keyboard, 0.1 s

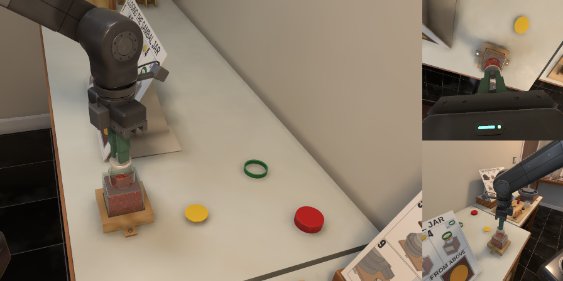R -131 475 589, 0 100 0, 70 0 -72, 11. Base. Camera 628, 5 59 81, 100 -8 0

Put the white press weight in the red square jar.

> f7 x4
